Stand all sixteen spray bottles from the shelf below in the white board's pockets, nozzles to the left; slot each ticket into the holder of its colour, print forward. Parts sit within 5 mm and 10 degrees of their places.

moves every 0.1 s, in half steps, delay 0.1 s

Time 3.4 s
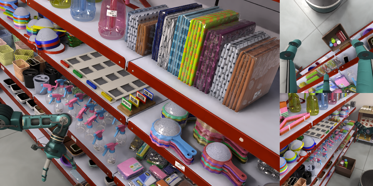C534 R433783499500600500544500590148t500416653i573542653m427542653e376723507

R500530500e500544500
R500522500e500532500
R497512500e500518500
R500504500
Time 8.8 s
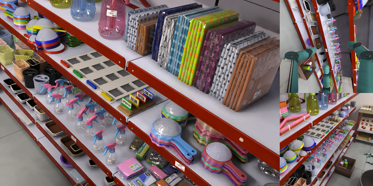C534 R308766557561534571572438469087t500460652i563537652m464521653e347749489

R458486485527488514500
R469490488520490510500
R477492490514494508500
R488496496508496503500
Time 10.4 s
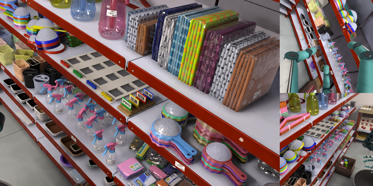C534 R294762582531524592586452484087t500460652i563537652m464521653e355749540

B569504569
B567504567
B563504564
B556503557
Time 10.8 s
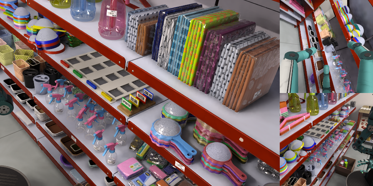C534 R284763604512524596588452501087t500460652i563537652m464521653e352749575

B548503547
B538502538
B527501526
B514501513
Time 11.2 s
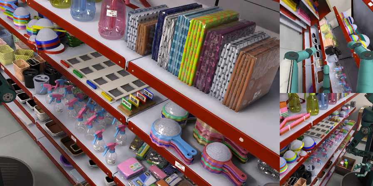C534 R276763617501525597587452511087t500460652i563537652m464521653e347749596

R501498497
hold
hold
hold
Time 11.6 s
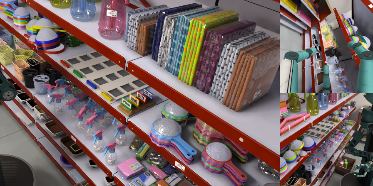C534 R276762617501524597587452511087t500460652i563537652m464521653e347749597

hold
hold
hold
hold
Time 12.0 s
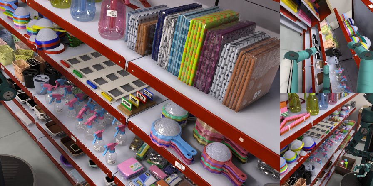C534 R276762617500524597587452512087t500460652i563537652m464521653e347749597

B500500497
B501500492
B502500485
B503500479
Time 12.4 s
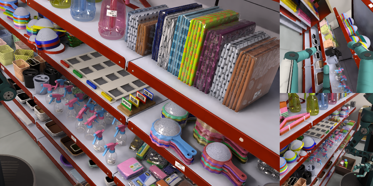C534 R277762618502524597587451510087t500460652i563537652m464521653e348749597

B504500472
B504500467
B505500461
B506500456
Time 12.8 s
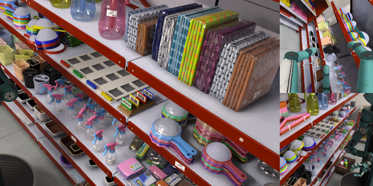C534 R283762623511524596587452502087t500460652i563537652m464521653e351749596

B507500451
R501500502 B507500446
B508500441
B509499436
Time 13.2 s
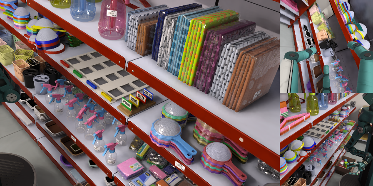C534 R293762631525524594587451489087t500460652i563537652m464521653e356749593

B509499431
B509499428
B510499425
R501500499 B511499421
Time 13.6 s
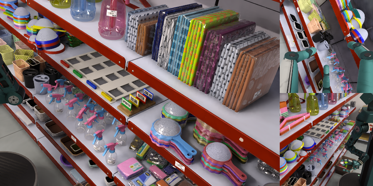C534 R308762638544524587583452472087t500460652i563537652m464521653e363749588

B511499417
B511499415
B512499413
B512499411
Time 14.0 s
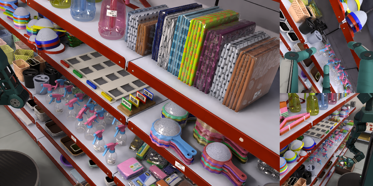C534 R327762642563524574574452453087t500460652i563537652m464521653e369749581

B512499409
B512499409
B513499409
B513499408
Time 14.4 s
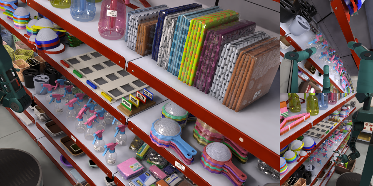C534 R349762642580524555559452436087t500460652i563537652m464521653e373749572

B512499408
B512499409
B512499411
B512499412
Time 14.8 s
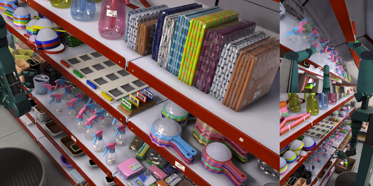C534 R370762636591524533541452423087t500460652i563537652m464521653e375749563

B511499414
B511499417
B511499420
B511499423
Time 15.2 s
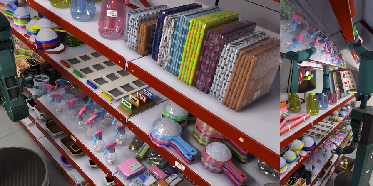C534 R387762626596524510521452415087t500460652i563537652m464521653e375749553

B510499426
B509499430
B508499434
B508499439
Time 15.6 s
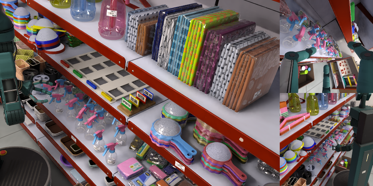C534 R399762615597524490503452413087t500460652i563537652m464521653e372749546

B508499445
B507499450
R501500502 B506499455
B505499459
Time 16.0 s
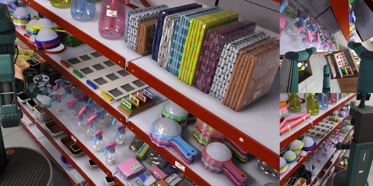C534 R407762605594524476490452413087t500460652i563537652m464521653e370749541

B505499465
B504499471
B503500477
B502500483
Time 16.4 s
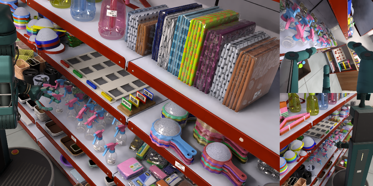C534 R411762598591524468483452414087t500460652i563537652m464521653e368749538

R498500501 B502500489
B501500495
hold
hold
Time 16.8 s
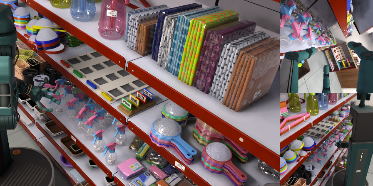C534 R411762597591524466481452415087t500460652i563537652m464521653e368749537

hold
E512500
E536501
E570502
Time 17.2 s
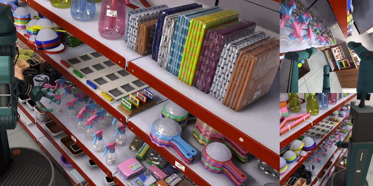C534 R411762597591524466481452415087t500460652i563537652m464521653e368749537

E603503
E630503
E646503
E651503
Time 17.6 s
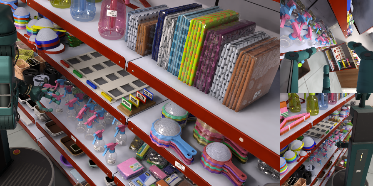C534 R411762597591524466481452415087t500460652i563537652m464521653e368749537

E642503
E621503
E590502
E554502
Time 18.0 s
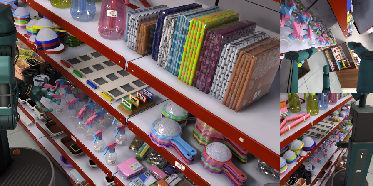C534 R411762597591524466481452415087t500460652i563537652m464521653e368749537

hold
hold
hold
hold
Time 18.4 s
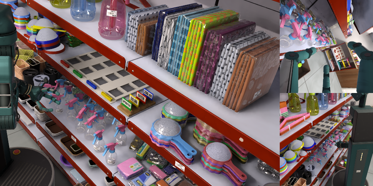C534 R411762597591524466481452415087t500460652i563537652m464521653e368749537

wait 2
R496510513500492500500
R492522530500482500500
R490536544501472503500
R486544553501466503500
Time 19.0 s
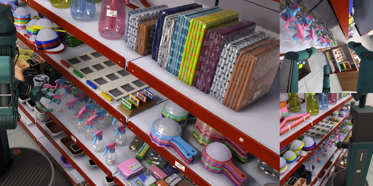C534 R410765601593524473488451413087t500460652i563537652m464521653e370749537

R480546559501464503500
R478546560501462503500
R476546559500462504500
R473544556498462504500
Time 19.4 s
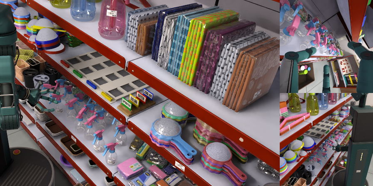C534 R406775614597526498511452413087t500460652i563537652m464521653e372748537

R471542555498462504500
R469540554498462504500
R469538551498462504500
R465536550498460504500
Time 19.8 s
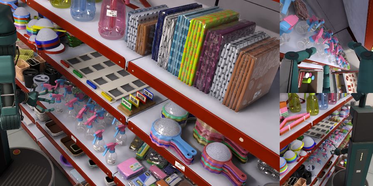C534 R400784626593528523535451420087t500460652i563537652m464521653e373748537

R462534546498460504500
R461530544499462502500
R465530541500462500500
R468530538503462499500
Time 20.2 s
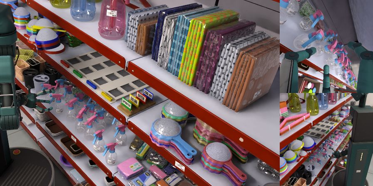C534 R392791637583529547556451433087t500460652i563537652m464521653e370748536

R474532527504466497500
R480530519505472498500
R483524512506478496500
R486516506506484496500
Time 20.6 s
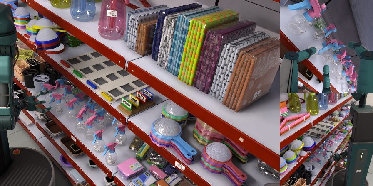C534 R387797643571526565568451446087t500460652i563537652m464521653e365748535

hold
R497504501
hold
hold
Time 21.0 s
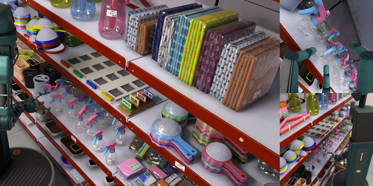C534 R386799643568524570570451448087t500460652i563537652m464521653e364748535

R505502507497498501500
R517500515
R524498518
R525498521
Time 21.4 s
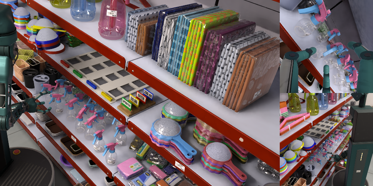C534 R388799645567525570571451449087t500460652i563537652m464521653e359749536

R532498526501498498500
R538498532503498499500
R540498533
R539500534
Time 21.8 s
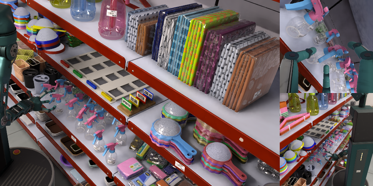C534 R395798651567524570571451449087t500460652i563537652m464521653e351751544

R534498530
R527498522
R517500510
hold
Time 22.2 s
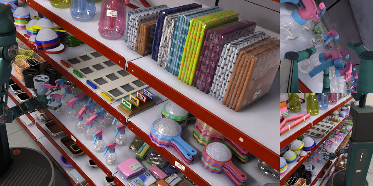C534 R401798656567524571571452449087t500460652i563537652m464521653e350753550

hold
Rt500502500
Rt500507501m503498501
hold
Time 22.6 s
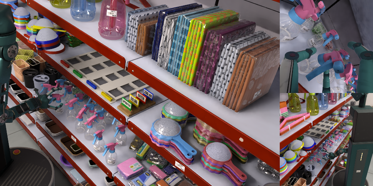C534 R402798656567524570571451449085t500462653i563537652m465520653e350753550

Rt500507500m503498501
Rt500509499m504498501
Rt500508499m505497500
Rm505497500
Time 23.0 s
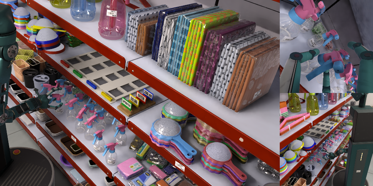C534 R402798656567524570571451449074t500472652i563537652m469518654e350753550

Rm506497500
Rm506497499
Rm506497499
Rm506497499
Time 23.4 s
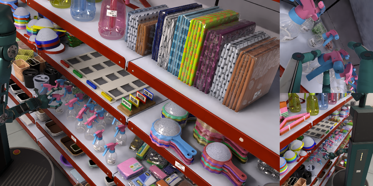C534 R402798656567524570571451449069t500474652i563537652m475514654e350753550

Rm506497499
Rt500502500
hold
R501496498t500504500
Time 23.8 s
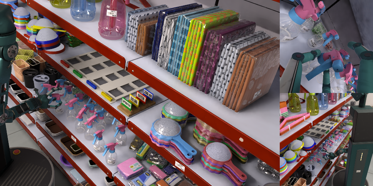C534 R402798656567524570571451449068t500474653i563537652m477513654e350753550

R503484490499504502500t500505499
R504468478496510503500t500506499
R505448462496516503500
R507430452496522503500
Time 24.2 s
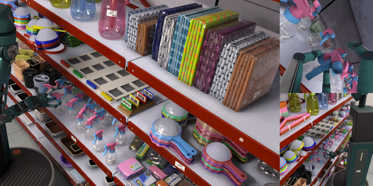C534 R403792652571526566569452446067t500475653i563537652m476514654e349752546

R508424446496528505500
R510422443496530505500
R514420443498534504500
R518420444499538502500
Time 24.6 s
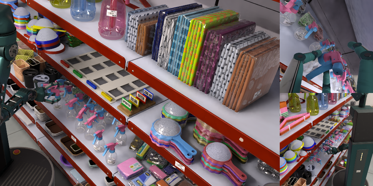C534 R405776640581531550558452435067t500476653i563537652m476514654e350748536

R526424450501540498500
R532430457500542496500
R532438466501542494500
R530442475502542492500
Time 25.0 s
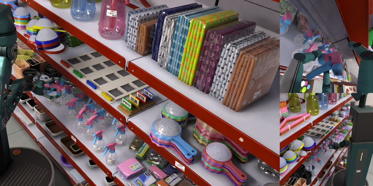C534 R411761630592529525537451421067t500476653i563537652m476514654e357749537

R528446478500542491500
R527446482499542493500
R523446484499540493500
R520444485497540492500
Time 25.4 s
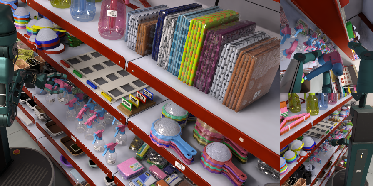C534 R416750625597524497510450414067t500476653i563537652m476514654e360754551

R519440485497540492500
R518436482497540492500
R518430482496540494500
R518424480494540495500
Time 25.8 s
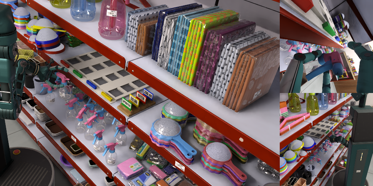C534 R420736620593518469483449416067t500476653i563537652m476514654e361757571

R523414480494540495500
R529406481495538497500
R540402482496532498500
R553402483498526499500
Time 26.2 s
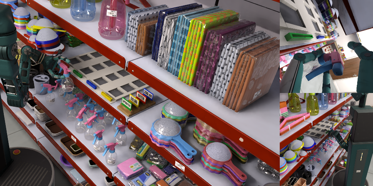C534 R426717615582515445461446425067t500476653i563537652m476514654e365754597

R567408486498520499500
R579418492500514500500
R591436504503508499500
R602456514504504500500
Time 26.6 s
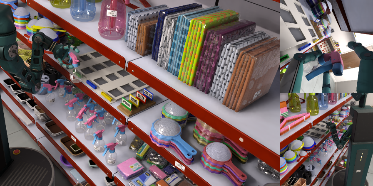C534 R441701613575516436452446430067t500476653i563537652m476514654e380743616

R609474523504502500500
R610486529505500498500
R611494531
R611496531504496500500
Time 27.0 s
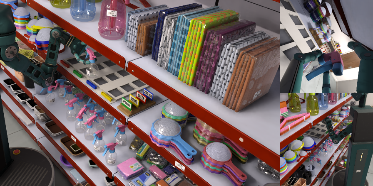C534 R464696618574517435451448430067t500476653i563537652m476514654e395736619

R611498531504496500500
R611500531504496500500
R611502533504494502500
R611504533504494502500
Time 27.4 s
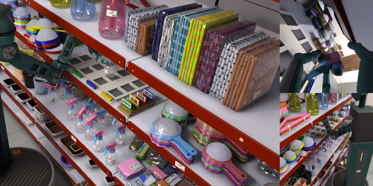C534 R487695624575519436452450428067t500476653i563537652m476514654e407727619

R611506531504494502500
R611508531504492502500
R611508531504490502500
R610510529504490502500
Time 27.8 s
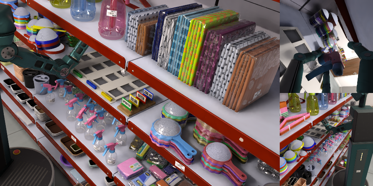C534 R511696630576521439455450426067t500476653i563537652m476514654e418716620

R610514529504490502500
R609518528504490502500
R597520525504488502500
R581520521504488502500
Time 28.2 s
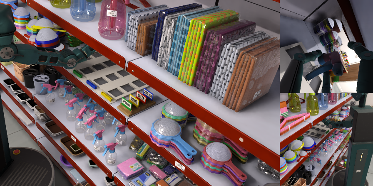C534 R533698635579523443459451423067t500476653i563537652m476514654e428698619

R557520516
R533516514502492501500
R514512509502494501500
hold
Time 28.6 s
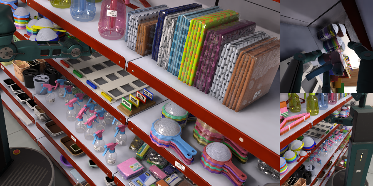C534 R542701636581524447463451421067t500476653i563537652m476514654e432686618

R500504504
hold
hold
hold
hold
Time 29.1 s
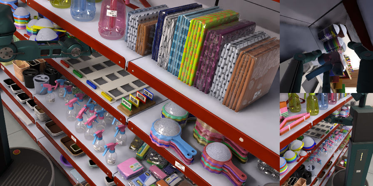C534 R542701637582524447463451421067t500476653i563537652m476514654e432686618

R496508498499498502500
R492516498496496503500
R492522498
R496522500497498501500
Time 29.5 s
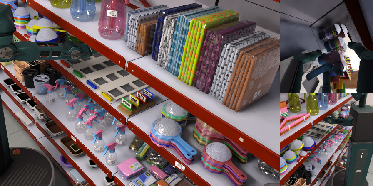C534 R541704637582524449465450421067t500476653i563537652m476514654e432691618

R498518499
R500512500
R504508497
R508504497
